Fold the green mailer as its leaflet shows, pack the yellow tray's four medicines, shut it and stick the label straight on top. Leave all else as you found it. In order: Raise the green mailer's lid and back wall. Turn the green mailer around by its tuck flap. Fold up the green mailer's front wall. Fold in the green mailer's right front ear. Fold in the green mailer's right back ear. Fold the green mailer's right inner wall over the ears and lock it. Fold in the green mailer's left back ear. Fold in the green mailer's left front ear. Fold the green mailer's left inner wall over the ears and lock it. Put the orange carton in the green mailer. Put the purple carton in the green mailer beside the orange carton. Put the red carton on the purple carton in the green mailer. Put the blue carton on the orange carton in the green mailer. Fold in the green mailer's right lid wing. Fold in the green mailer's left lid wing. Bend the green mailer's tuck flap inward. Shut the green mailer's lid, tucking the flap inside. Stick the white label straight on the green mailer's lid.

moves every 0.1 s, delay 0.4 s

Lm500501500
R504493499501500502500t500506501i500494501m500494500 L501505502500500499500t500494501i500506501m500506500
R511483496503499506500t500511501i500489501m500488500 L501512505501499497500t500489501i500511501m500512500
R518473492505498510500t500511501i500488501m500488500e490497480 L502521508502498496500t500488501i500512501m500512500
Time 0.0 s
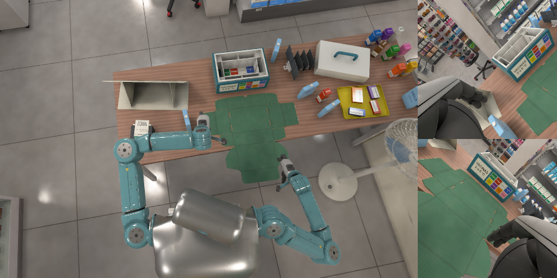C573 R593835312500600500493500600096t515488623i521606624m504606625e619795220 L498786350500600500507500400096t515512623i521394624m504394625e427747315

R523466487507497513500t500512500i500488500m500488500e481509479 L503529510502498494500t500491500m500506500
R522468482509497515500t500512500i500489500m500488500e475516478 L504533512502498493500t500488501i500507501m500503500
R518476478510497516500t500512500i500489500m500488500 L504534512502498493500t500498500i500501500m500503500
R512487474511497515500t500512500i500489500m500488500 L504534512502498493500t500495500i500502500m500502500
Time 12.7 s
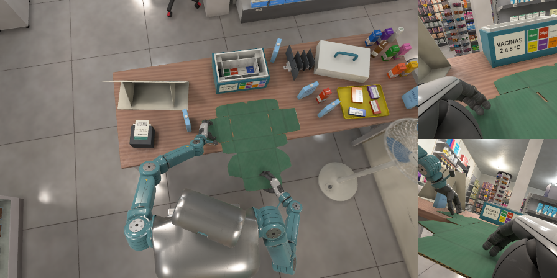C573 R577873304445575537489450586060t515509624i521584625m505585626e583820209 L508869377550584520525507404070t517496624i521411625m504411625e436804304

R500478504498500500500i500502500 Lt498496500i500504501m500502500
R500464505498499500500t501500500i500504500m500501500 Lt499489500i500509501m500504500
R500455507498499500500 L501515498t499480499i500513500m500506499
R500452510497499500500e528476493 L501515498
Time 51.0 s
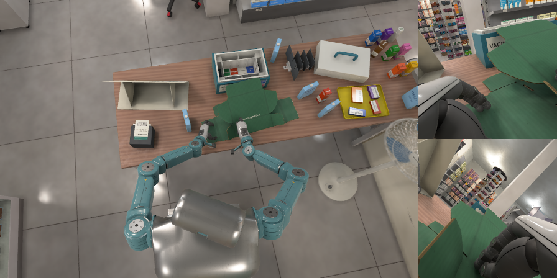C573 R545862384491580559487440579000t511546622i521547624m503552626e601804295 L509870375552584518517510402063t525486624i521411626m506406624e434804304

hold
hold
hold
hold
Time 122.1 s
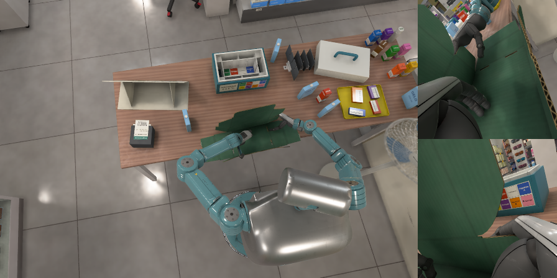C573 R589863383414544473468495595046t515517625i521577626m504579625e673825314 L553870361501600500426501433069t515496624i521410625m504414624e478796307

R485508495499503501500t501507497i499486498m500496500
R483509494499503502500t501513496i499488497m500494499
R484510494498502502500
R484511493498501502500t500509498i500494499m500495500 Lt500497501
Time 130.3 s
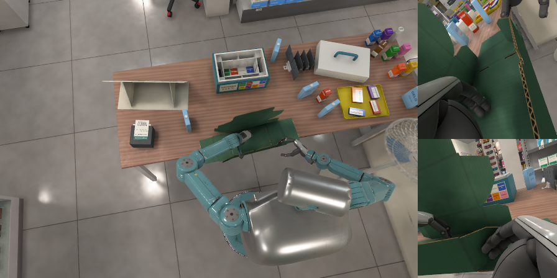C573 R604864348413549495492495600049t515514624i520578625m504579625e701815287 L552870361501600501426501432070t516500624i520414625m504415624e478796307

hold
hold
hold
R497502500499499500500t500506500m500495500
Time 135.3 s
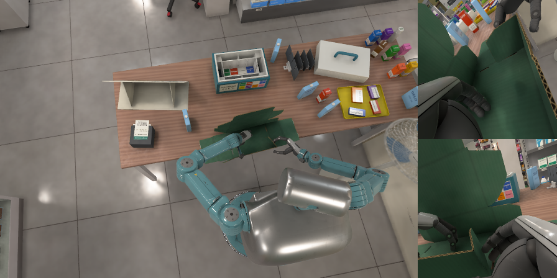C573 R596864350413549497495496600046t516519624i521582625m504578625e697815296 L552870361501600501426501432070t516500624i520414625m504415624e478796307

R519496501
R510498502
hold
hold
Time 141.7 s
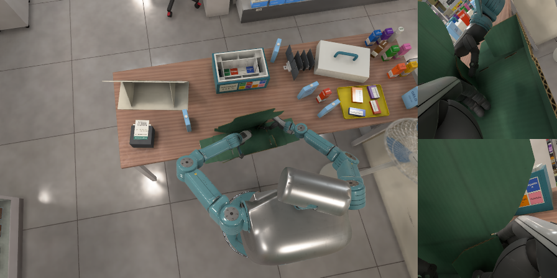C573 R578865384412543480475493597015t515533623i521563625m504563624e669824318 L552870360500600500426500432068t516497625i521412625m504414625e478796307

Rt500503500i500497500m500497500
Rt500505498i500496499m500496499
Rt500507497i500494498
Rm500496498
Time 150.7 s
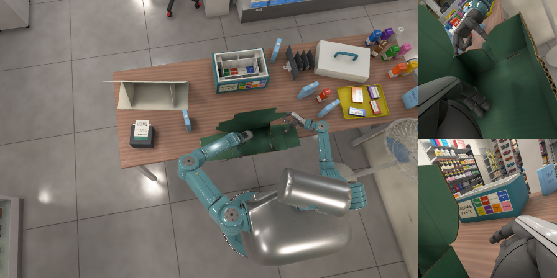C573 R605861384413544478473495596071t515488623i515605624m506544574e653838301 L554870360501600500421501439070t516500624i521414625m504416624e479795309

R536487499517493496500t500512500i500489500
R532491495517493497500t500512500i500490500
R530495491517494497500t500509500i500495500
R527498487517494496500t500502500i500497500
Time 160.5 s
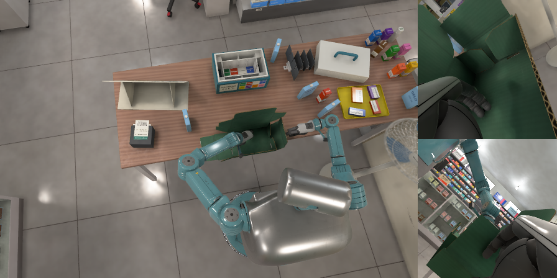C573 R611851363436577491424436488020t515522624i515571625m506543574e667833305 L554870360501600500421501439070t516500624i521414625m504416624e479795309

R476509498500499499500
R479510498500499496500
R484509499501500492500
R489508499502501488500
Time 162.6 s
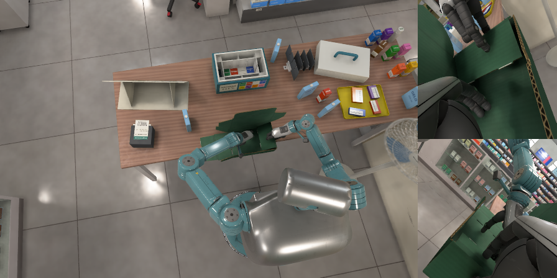C573 R590856360479598498403479486018t515524624i515570626m506543574e658834310 L554870360501600501421501439070t515500624i521414625m504416624e479795309

R503504502502500487500
R503503502501500490500
R503503502500500494500
R503503502500500498500t500501500i501491499
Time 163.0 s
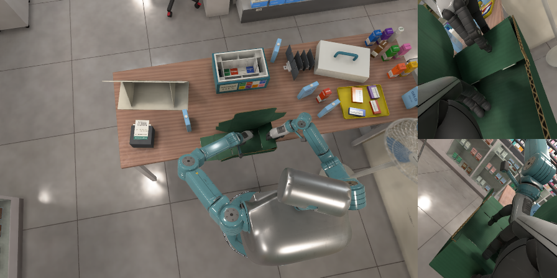C573 R591857360495600500401495485014t515527624i515569625m506543573e657832314 L554870360501600500421501439070t516500624i521414625m504415624e479795309

R503503502499500502500i501492499
R503503502499500504500
R503503502499500505500
R503503502499499504500
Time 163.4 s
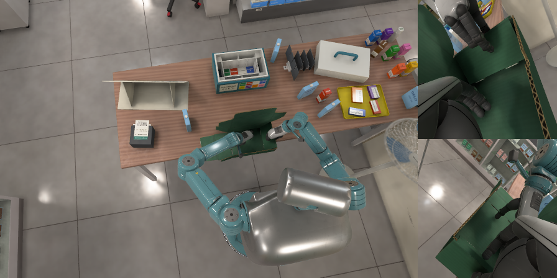C573 R591857360507600501401508485011t516530623i515568625m506543571e656830317 L554870360501600500421501439070t516500624i521414625m504415624e479795309

R503503502499499503500
R503502502499500501500
R502502502
hold
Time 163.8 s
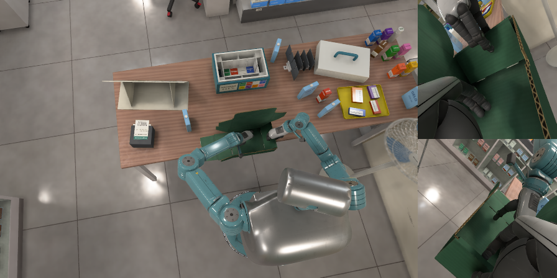C573 R592858360501600501401502485010t516530624i516567626m506543571e657831316 L554870360501600500421501439070t516500624i521414625m504415624e479795309

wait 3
R502503502500500499500i500494499
R501504502500500498500t500499500i500497499m500500501
R501506502500500497500t500497501i500499500m500500502
R500507502500500496500t500496501i500501500
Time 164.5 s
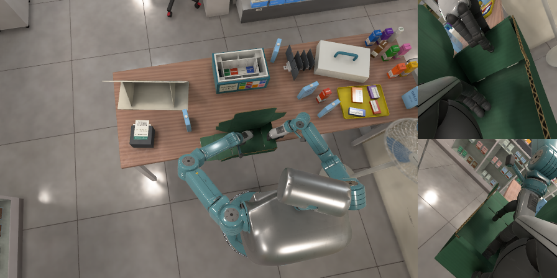C573 R592858360500600500401500485010t516530624i516567626m506543571e657831315 L554870360501600500421501439070t516500624i521414625m504415624e479795309

R500508501500500496500m500500502
R500508501500500496500
R500507501500500497500
R501507502500500497500i500499500
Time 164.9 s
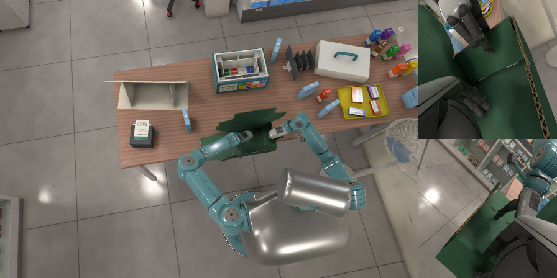C573 R592859360502600501401502485011t516529624i515567625m506543572e657831315 L554870360501600500421501439070t516500624i521414625m504415624e479795309

Rm500501502
Ri500498500
Rm499501502
Rm499500502
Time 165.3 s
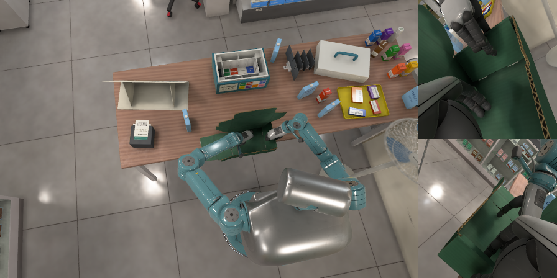C573 R591860360507600502401507485014t516526625i515568625m507543573e656830316 L554870360501600500421501439070t516500624i521414625m504415624e479795309

hold
hold
Rt500505500m500500501
Rt500506500i500499500
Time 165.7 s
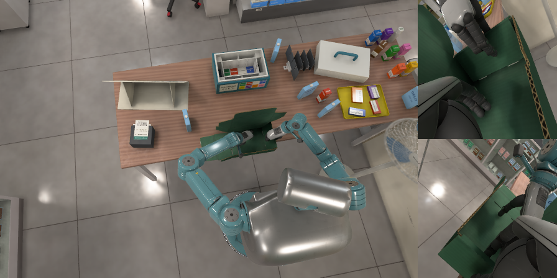C573 R591860360508600502401509485015t515526625i515568626m506544574e656830316 L554870360501600500421501439070t516500624i521414625m504415624e479795309

hold
Rt500505500
Rt500509497i501490497m500500499
Rt502523491i504476492m500500497
R502504502499500500500t504535482i506465483
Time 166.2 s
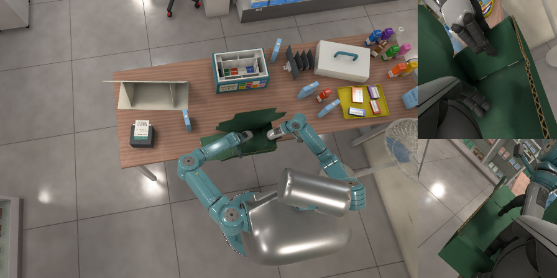C573 R591860360509600502401509485011t516530625i515568626m506544574e656830316 L554870360501600500421501439070t516500624i521414625m504415624e479795309

Rt504537481i505467484m500500497
Ri505468484
Rm500500497
Rm500500497
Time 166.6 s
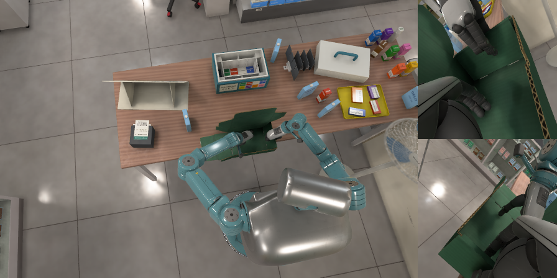C573 R591861360509600502402509485006t516533624i516563624m506545573e656830316 L554870360501600500421501439070t516500624i521414625m504415624e479795309

Rt505536481
Rm500500497
Ri505473486m500500498
R502503501499500501500
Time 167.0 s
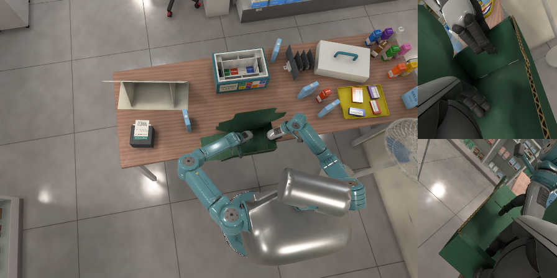C573 R592861360509600502402509485005t515534624i516562624m506546570e656830316 L554870360501600500421501439070t516500624i521414625m504415624e479795309

R502502502498500504500t505536481i504480489
R502502502498500507500t505535481
R503501502498501510500m500498500
R504501502497501512500
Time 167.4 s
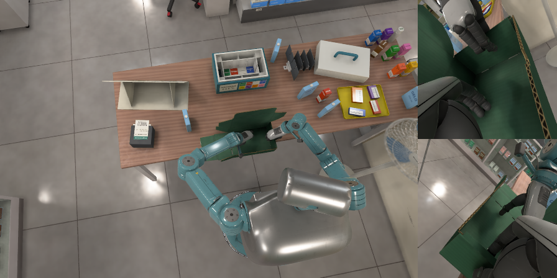C573 R592861360510600502402510485001t516535623i517553622m506549567e656830316 L554870360501600500421501439070t516500624i521414625m504415624e479795309

R504501502497500513500m500498500
R505501502497500513500m500498500
R505501502497501513500i504481489
R505502502496501514500t506536480
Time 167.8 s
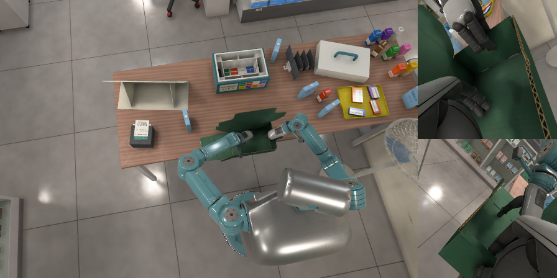C573 R592861360503600502401503485001t516535623i517553622m506551567e657831315 L554870360501600500421501439070t516500624i521414625m504415624e479795309

R505502502496501514500
R506502502496501514500t506536481i504481490
R506502503496501514500i504482490
R506502503496501514500
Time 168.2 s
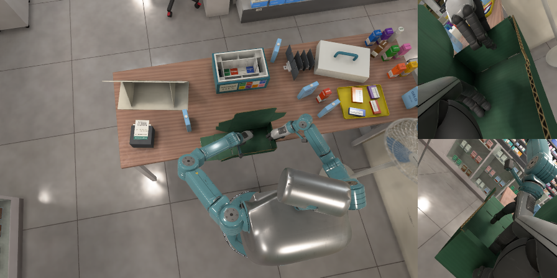C573 R592860360488599500402488484003t516535623i517553622m506553569e659832312 L554870360501600500421501439070t516499624i521414625m504415624e479795309

R504501502497501514500t506540479i505474486
R502500502497501512500t506537480i506472485
R501499502498501510500t506536481i506470484m500498500
R500499502499500507500t506534481i506469483m500498499
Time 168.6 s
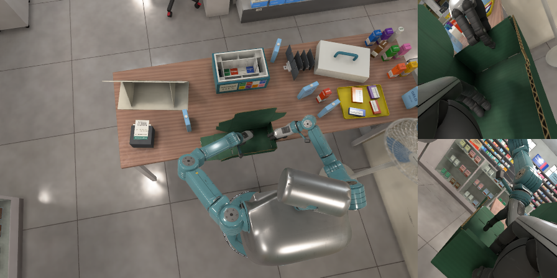C573 R593860360472596496405472484002t516536623i517555623m506552569e661834309 L554870360501600500421501439070t516499624i521413625m504415624e479795309

R500498502499500504500
R499498502
Rm500499499
hold
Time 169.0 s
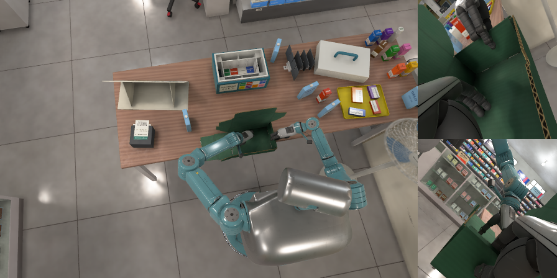C573 R594860360457590494411456486000t516539623i516558624m506550568e661835305 L554870360501600500421501439070t516499624i521414625m504415624e479795309

R499498501500500501500
R498498501500500498500m500499498
R498499501501500494500
R497499501502500489500
R496499501502500486500m500499499
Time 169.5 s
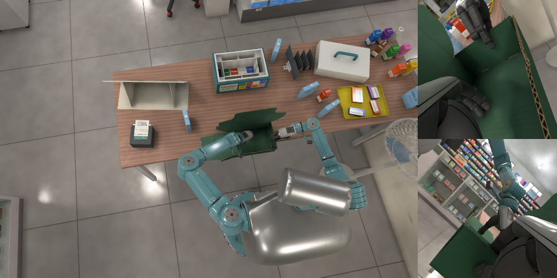C573 R594860360455589494412455487000t516539623i516558624m506548567e661835305 L554870360501600500421501439070t516499624i521414625m504415624e479795309

R496500501502500485500m500498499e496496510
R496501501502500484500
R496501501502500484500
R497502501502500484500
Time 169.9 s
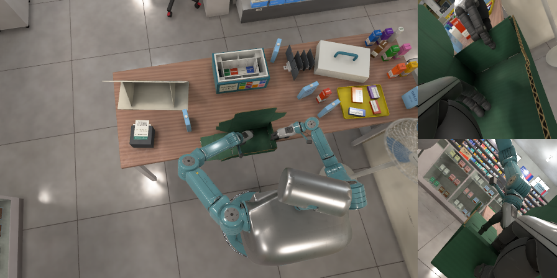C573 R593860360464593495408464486000t516539623i516558624m506547564e661835307 L554870360501600500421501439070t516499624i521414625m504415624e479795309

R497502501501500487500
R498502501501500490500t507536480i506472484
hold
hold
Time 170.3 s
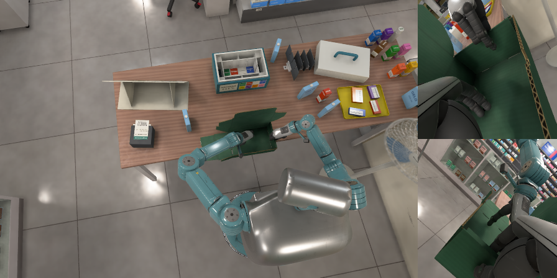C573 R593860360486599499402486485000t516539623i517556624m506545563e660833311 L554870360501600500421501439070t516499624i521414625m504415624e479795309

hold
hold
hold
R501502501
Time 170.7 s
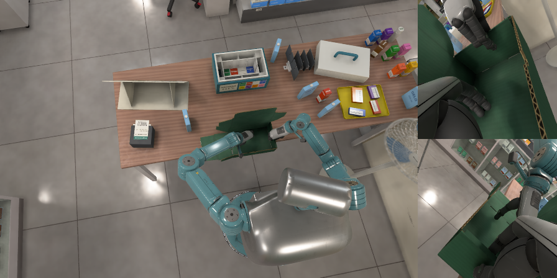C573 R593860360499600501401499485000t516538623i516555623m506545563e658831314 L554870360501600500421501439070t516499624i521414625m504415624e479795309

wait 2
R500503501
R500504501t506531484i505478489m500500499
R500505501t505528487i503481492
R500507501t505525489i503484494
R500508501t504523490i501486494
R501509499t502521491
R501510500t503520492i500488495
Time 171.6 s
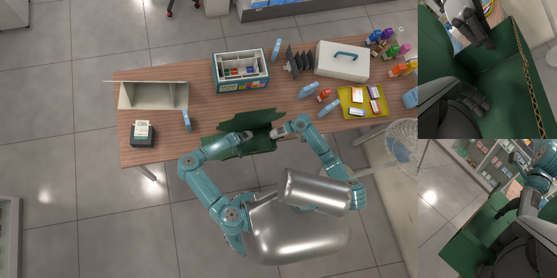C573 R593860360499600501401499485000t516538623i516556623m506545563e658831314 L554870360501600500421501439070t516499624i521414625m504415624e479795309

R500510501i501489496
R500511501t501518493i502487495
hold
R501512501499500499500t501518494
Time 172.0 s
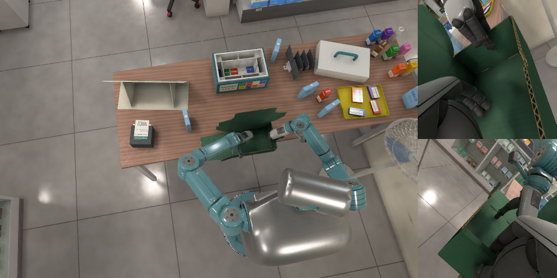C573 R593861360499600501401499485000t516538623i516556623m506545562e658831314 L554870360501600501421501439070t515499624i521413625m504415624e479795309

R501514501
R501515501t501517494i502488496
R501516501
R501517501
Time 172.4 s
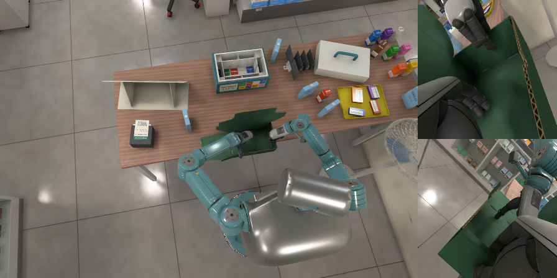C573 R593861360499600501401499485000t516537624i516556623m506545561e658831314 L554870360501600501421501439070t515499624i521413625m504415624e479795309

R501518501
R501518501
R501519501
R501520501
